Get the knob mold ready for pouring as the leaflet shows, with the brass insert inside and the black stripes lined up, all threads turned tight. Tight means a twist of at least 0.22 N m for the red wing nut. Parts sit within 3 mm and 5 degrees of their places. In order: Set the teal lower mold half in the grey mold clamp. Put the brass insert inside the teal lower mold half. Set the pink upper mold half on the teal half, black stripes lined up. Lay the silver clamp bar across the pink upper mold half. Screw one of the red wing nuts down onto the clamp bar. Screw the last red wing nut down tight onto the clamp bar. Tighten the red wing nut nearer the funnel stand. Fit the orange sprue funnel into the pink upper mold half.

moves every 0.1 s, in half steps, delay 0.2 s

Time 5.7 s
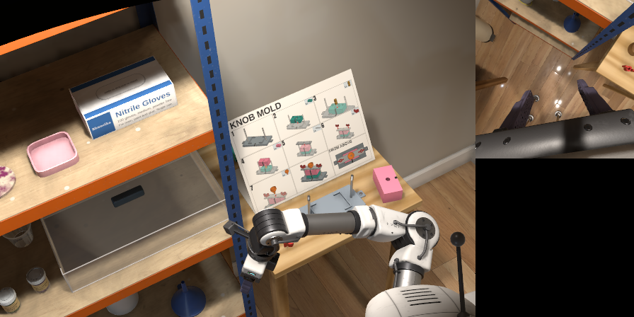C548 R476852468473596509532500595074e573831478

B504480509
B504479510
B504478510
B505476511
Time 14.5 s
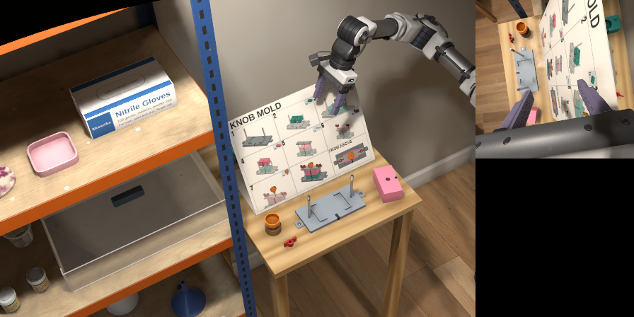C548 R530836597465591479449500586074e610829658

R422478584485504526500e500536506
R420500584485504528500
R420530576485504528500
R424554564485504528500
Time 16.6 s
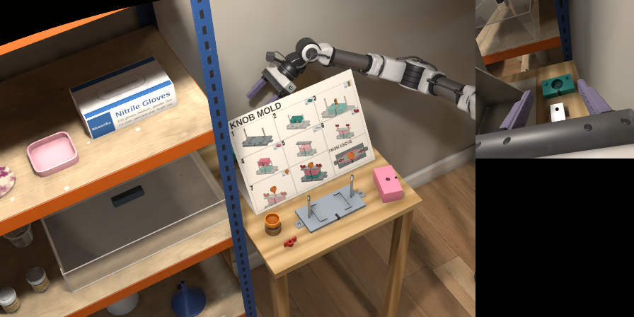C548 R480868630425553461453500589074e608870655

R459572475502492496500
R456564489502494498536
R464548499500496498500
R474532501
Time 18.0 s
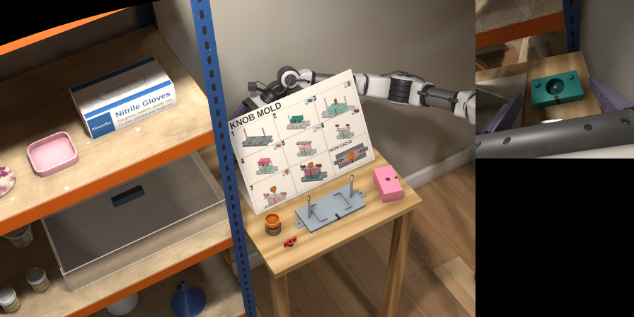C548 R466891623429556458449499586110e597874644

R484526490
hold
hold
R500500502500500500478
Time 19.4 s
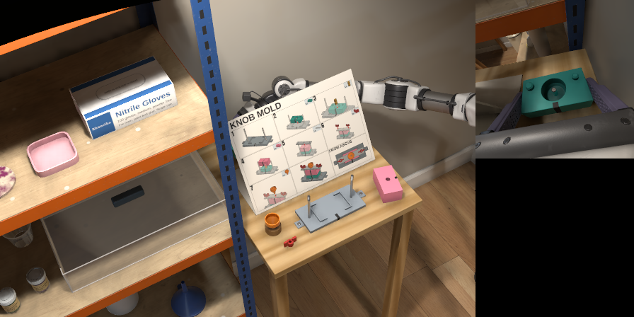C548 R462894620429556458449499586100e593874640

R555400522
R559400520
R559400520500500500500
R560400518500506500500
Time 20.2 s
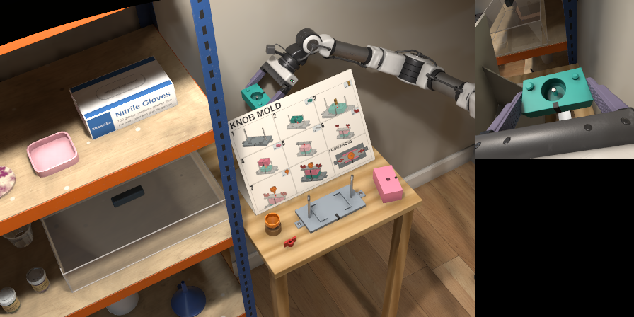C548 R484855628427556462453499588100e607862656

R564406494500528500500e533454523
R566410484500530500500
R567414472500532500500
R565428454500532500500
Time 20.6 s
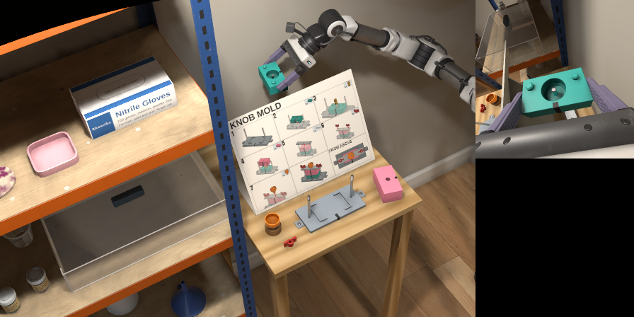C548 R497835628421556476470499595100e615853662

R564442436500534500500
R558464422500536500500
R551484409500536500500e473438479
R541508403498538500500
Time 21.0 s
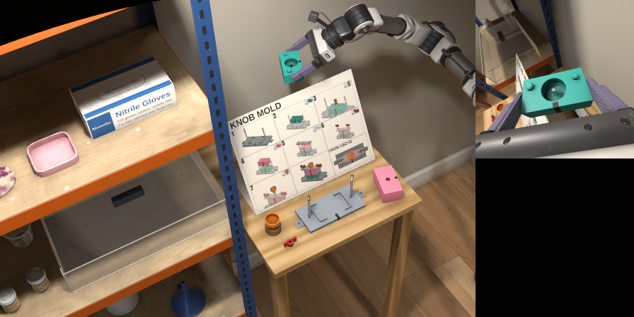C548 R511820619417556495493499600100e619839664

R535526401498538500500
R531538403500538500500
R529546405500538498500e436430436
R525554409500538500500e436424422
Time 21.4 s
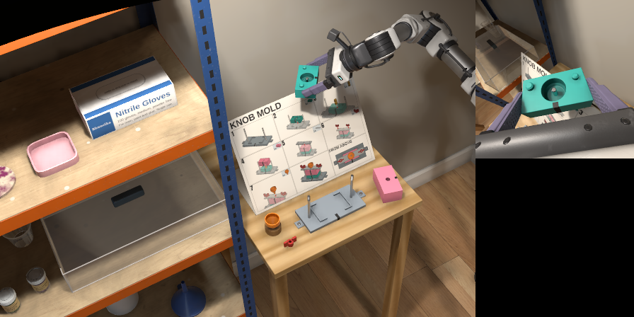C548 R520820600419556517520500598100e612827658

R524562413500538500500e428442412
R522568415500536500500e421466402
R522572417500536500500e427466392
R520574421500536500500e433474388
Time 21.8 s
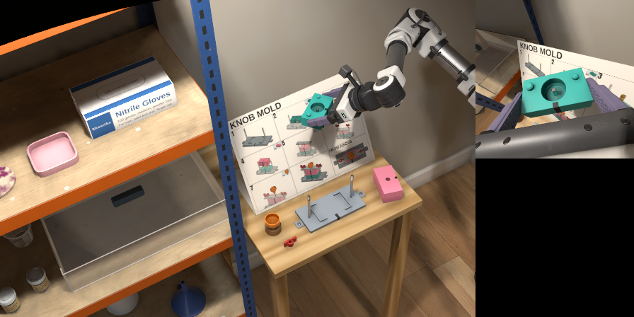C548 R526832581426555538546499589100e598813643

R520576423500534500500e441478384
R520582427498534500500e453478385
R520586433500532500500e461482383
R520592437500530500500e465500389
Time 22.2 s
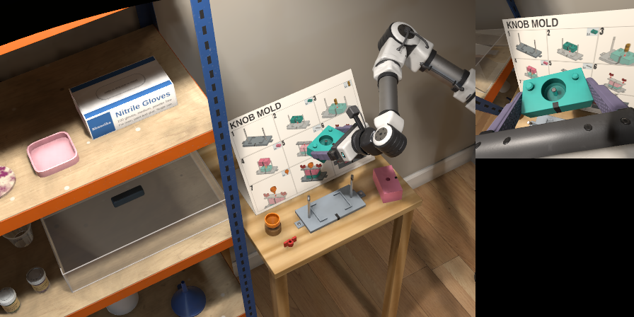C548 R530847564438556556567499575100e583808620

R518596442498528500500e467518397
R515602452498526500500e466540411
R511604464500522500500e470550425
R505598482500518500500e480540443
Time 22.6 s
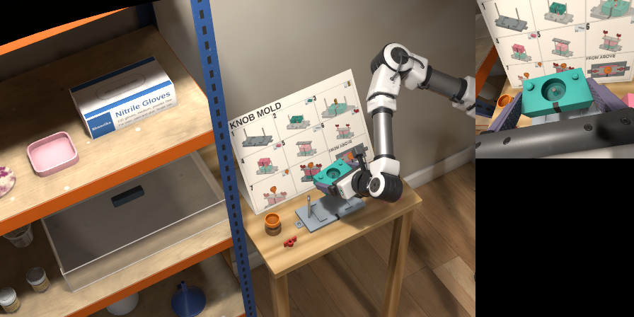C548 R534867551452556568582499558100e576807596

R498584500500512502500e489526466
R494556510498506502500e492520488
R494534514e496514502
R494516510
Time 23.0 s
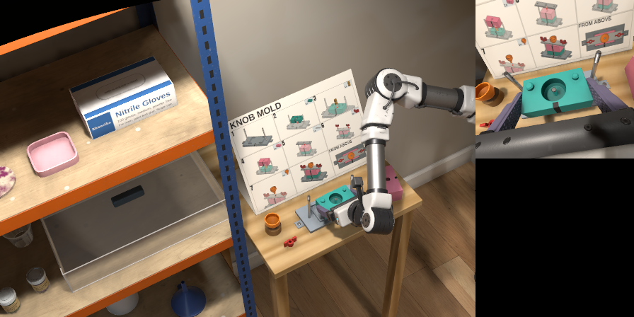C548 R535887547462555574589500546100e571816584

R496508508
hold
hold
hold
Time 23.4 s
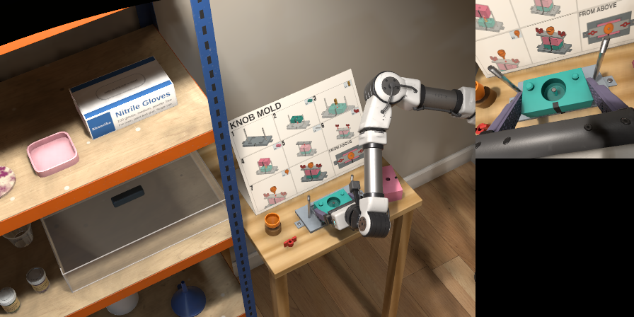C548 R534892549462556574589500545100e570818585

R496502512
R493506522498498500500
R491506526
R493504520
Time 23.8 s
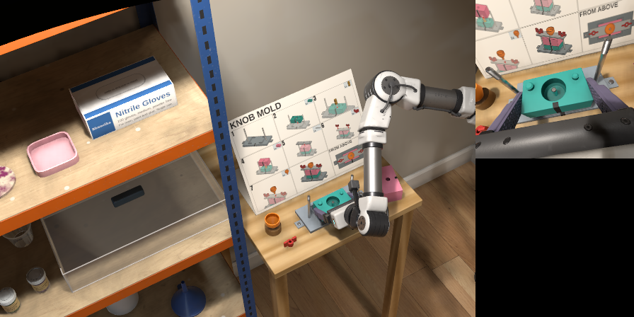C548 R533892551462556574589500546100e570818585

hold
hold
hold
R500500500
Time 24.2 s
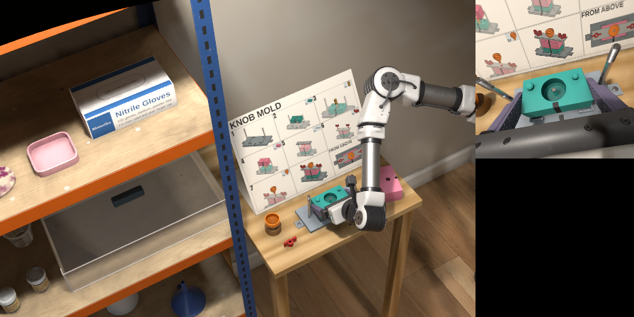C548 R532893554462557573589501546100e571817589

R500502502498500500500
R500506502
R502508500
R500510500
R500510500
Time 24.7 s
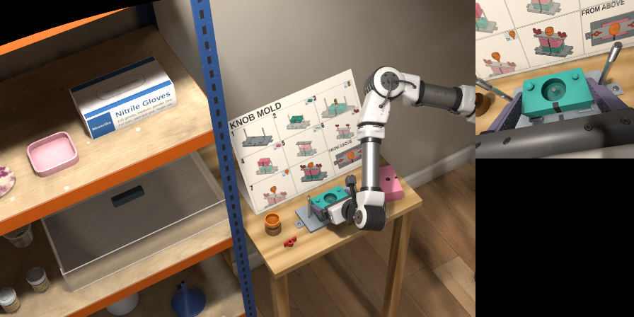C548 R532894554462558572589501546100e571817590

R500510500
hold
hold
R500500500500498500510
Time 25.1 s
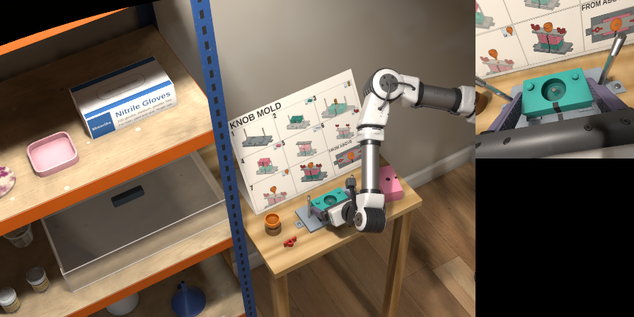C548 R532897554462557572589501546100e570819589

R500500500500498500506
hold
hold
hold
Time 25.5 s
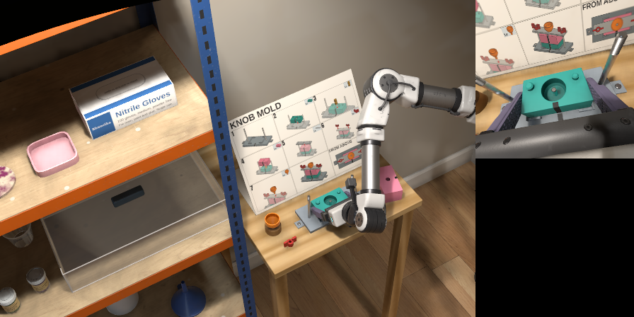C548 R532897554461557572588501547102e570819589

R506486490
R513462476
R511432466500494500500
R499406464498484498500
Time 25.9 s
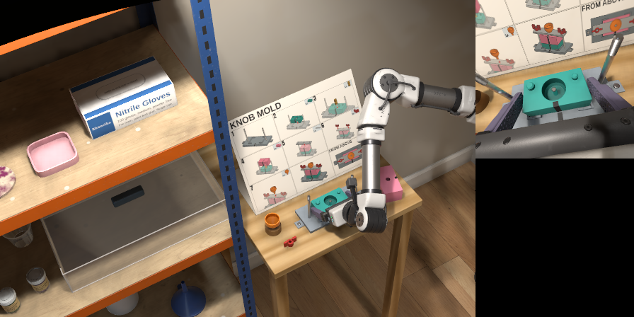C548 R533895553461557572588501547106e570819589

R491392478498474498500
R484388498498468498477
R489394520498464498500e538450581
R499400540498462498460e537476611
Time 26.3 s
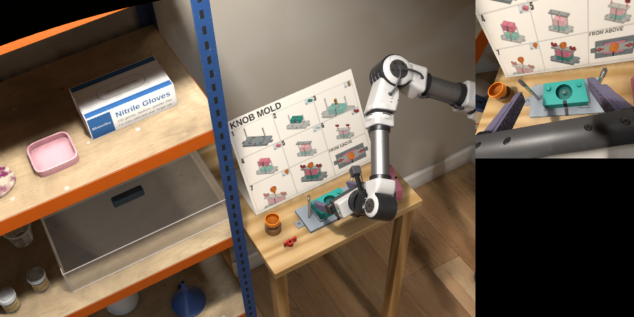C548 R532875547452558566581501558106e575808589

R508416556498460498460e540500635
R516428564498460498460e550510639
R524440571498460498460e564516640
R530448575498462498460e582512634
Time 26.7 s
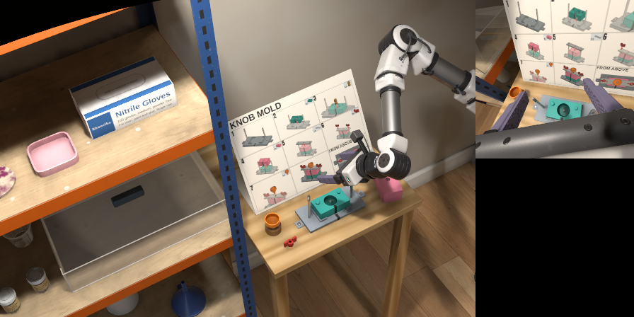C548 R533856556437560549562501579085e583801610

R536458577498462498500e584540634
R538464577500460496500e590566633
R540472581500460496500e604578627
R542476585500460498500
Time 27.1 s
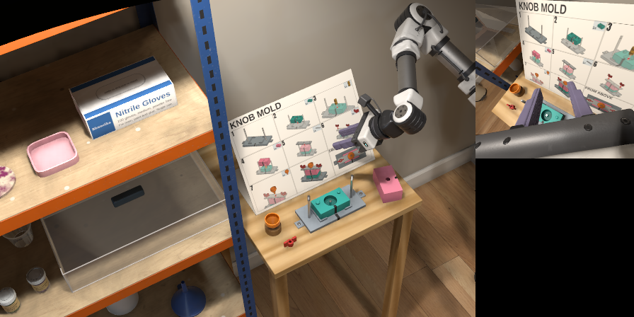C548 R540845571427562529537501593038e598805639

R547482591498462498500e651578604
R549488595498462496500e660590585
R551492597500464496500e656604564
R549498599500466498500
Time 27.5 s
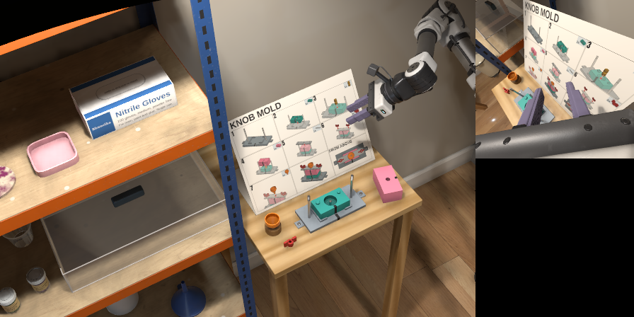C548 R549840589423563507510501600038e624822663

R549506603500476498500
R547514605500486498500
R541522607
R535530607
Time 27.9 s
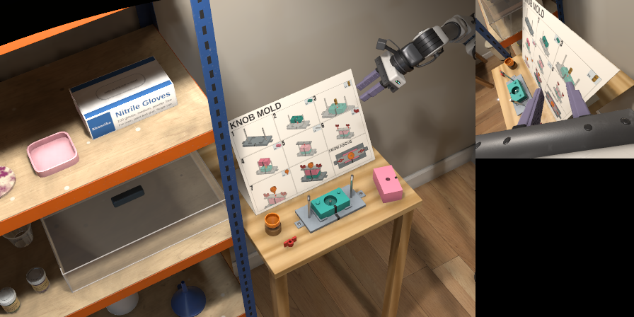C548 R559840610424564492490501599038e654844672

R525542605
R513554600
R493568590500500500500
R472580575
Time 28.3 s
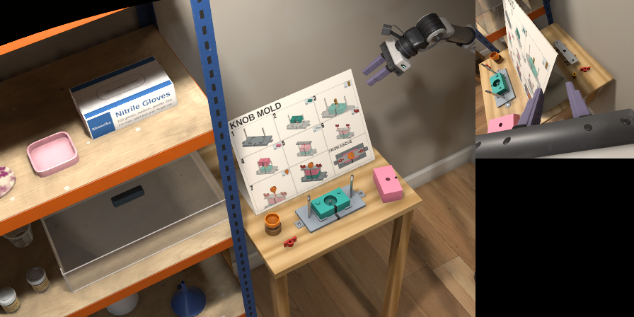C548 R566847632424564491488501599038e673862669

R451586551
R433588528
R420584508
R414582492
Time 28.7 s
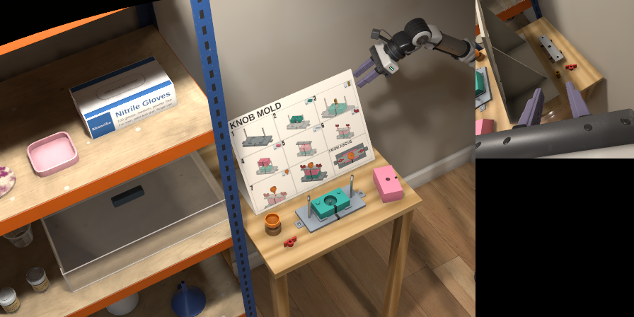C548 R559863645424564490488501599038e677876665

R416574484
R425566480
R440550482
R462536487
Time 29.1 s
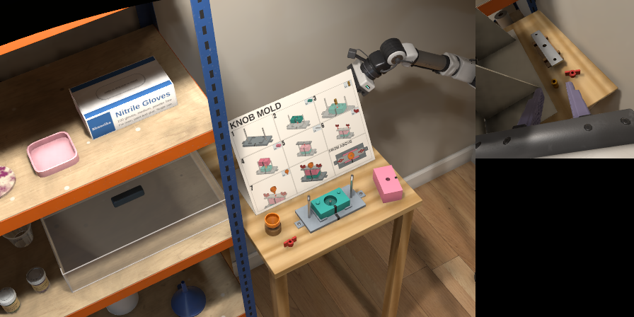C548 R542880644424564490488501599038e666884663

R480518493
hold
R498500498
hold
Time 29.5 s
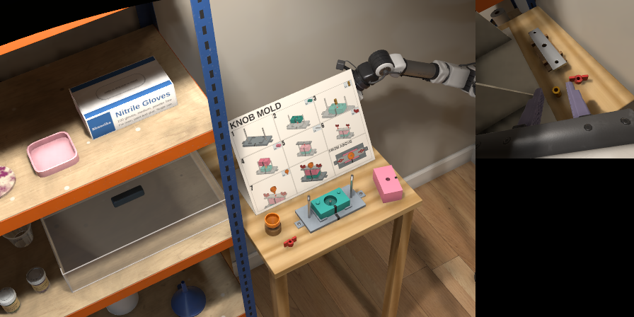C548 R535886642424564491488501599038e660887662

hold
hold
R490522498502500500500
R482544495
R476550495
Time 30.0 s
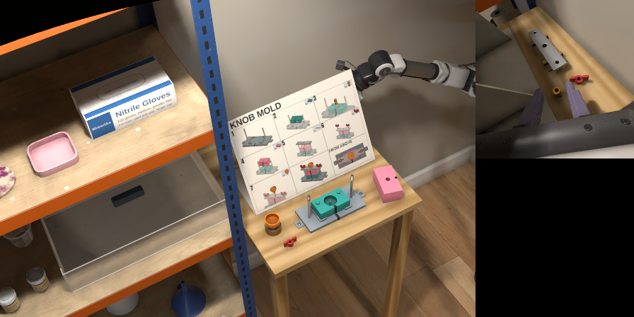C548 R535886642424564491488500599038e660887662

R478540497
R486524498
hold
hold
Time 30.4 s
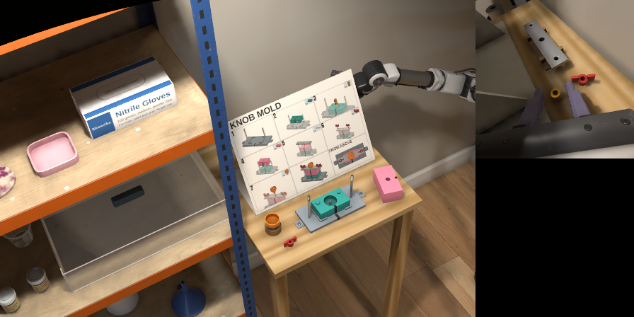C548 R530896641424564491488500599038e658891660

R500500502500500500470
hold
R500500500
hold
hold
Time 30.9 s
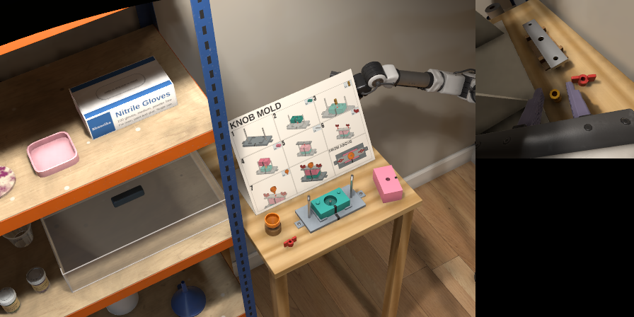C548 R530896641424564491488500599037e657891660

hold
hold
hold
R496474510
R491444520
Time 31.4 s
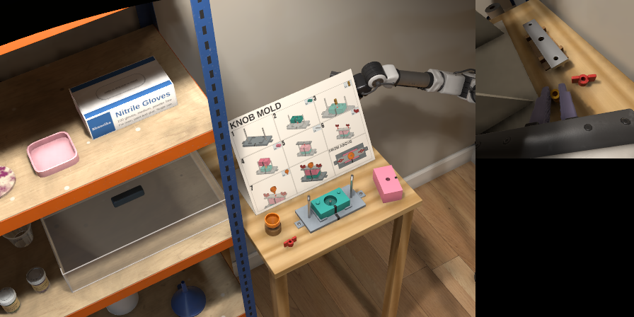C548 R530896641424564491488500599015e657891660

R483414532
R477400537
R475392539
R477388531
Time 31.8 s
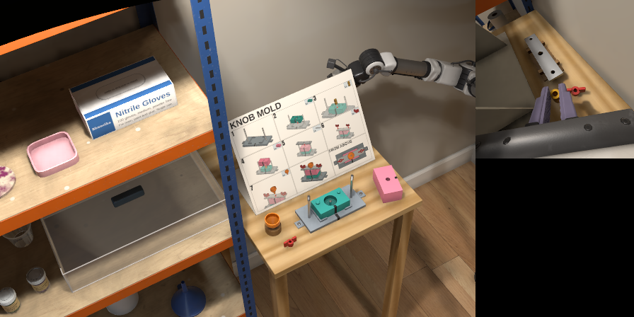C548 R527883646424565491488500599015e654885663

R479386521
R482384511
R484384498500504500500
R486386484500506500500
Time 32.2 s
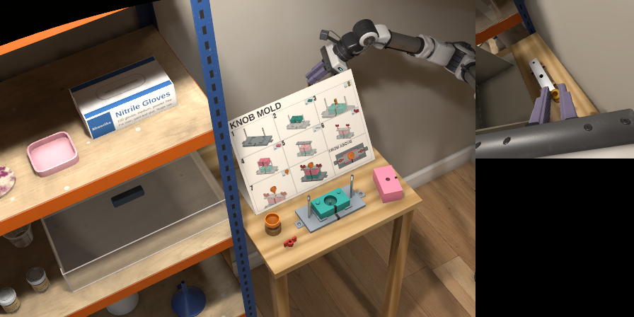C548 R523860652424565491488500599015e646869669

R491390466500508500500
R495400448500512502500
R502416426502514500500e464430493
R505432410502514500500e460440489
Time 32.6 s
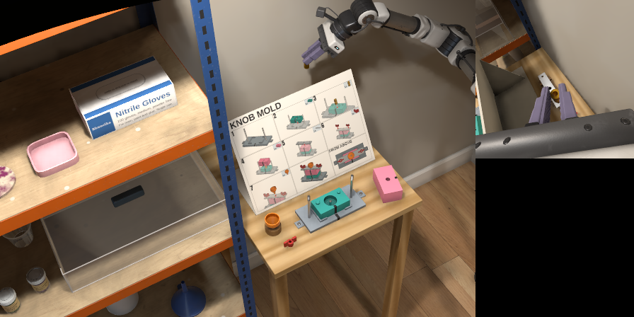C548 R521837647424565494493500600015e638852670

R509454398500514500500e464442487
R511474392500516500500e460446483
R513494388500516500500e459448479
R513508388500516500500e453454475
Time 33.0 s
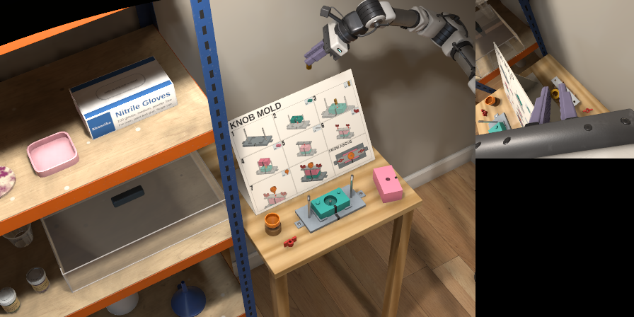C548 R522825628424565503503500600015e630838668

R515522390500518500500e449456471
R515532392500518500500e441460464
R513542396500518500500e435468460
R513550400500518500500
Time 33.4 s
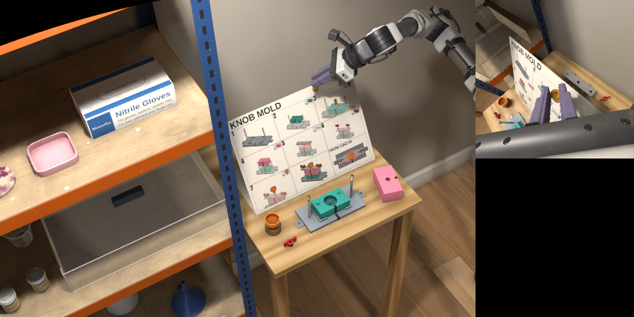C548 R525827605424564512516499599015e621828663

R513558402500518498500
R513566406500516498500
R510572412500516500500
R510578416500516500500
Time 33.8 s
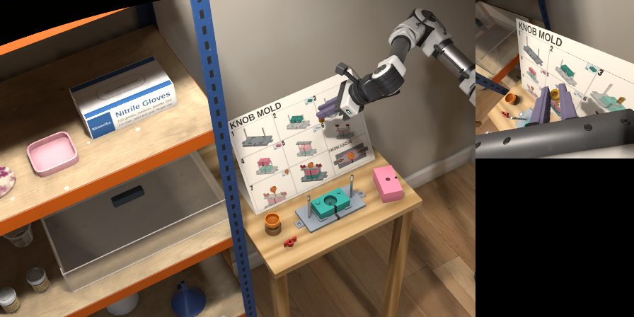C548 R528838584427565522528499596015e607821654

R510584420500516500500e432490426
R508588426500514500500e440484424
R506592436500512500500e444502428
R506598442500512500500e444522432
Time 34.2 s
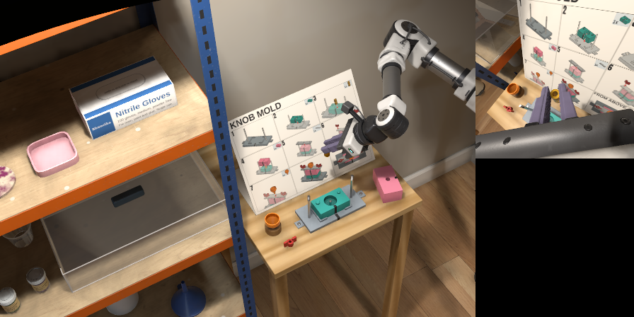C548 R530855567430564530539499592015e592820640

R503598454500508500500e458512437
R501590466500506500500e467510449
R501566482e479516471
R502546492e486522486
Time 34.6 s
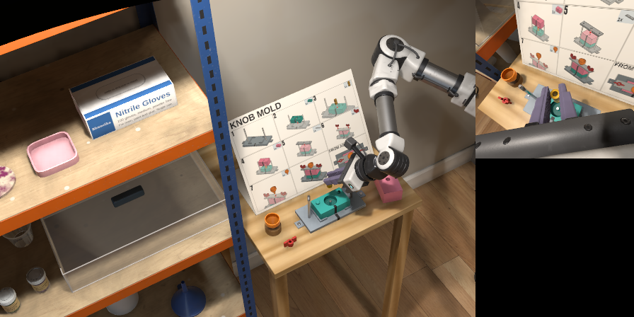C548 R530875556432564535545499589015e581821625

R500526498e494514494
R500514498
hold
hold
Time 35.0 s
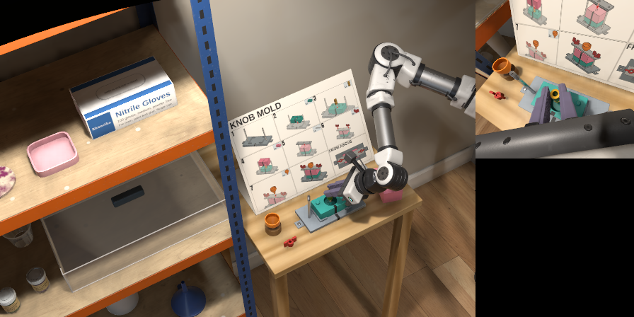C548 R530884554432564536546499589015e577824621

hold
R502502500
R504506498
R504510498500500498500
R502512498
